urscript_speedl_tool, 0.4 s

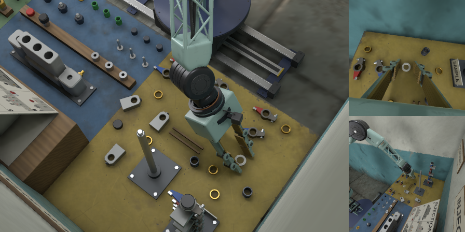R 122 1194 388, 39 86 -32, -63 0 -78, 48. Camera 1223, -5 91 40, 100 6 0

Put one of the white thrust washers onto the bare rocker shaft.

speedl(in_tool([0.000, 0.000, 0.000, 0.00, 0.01, 0.00]), a=5)
rq_move(212)
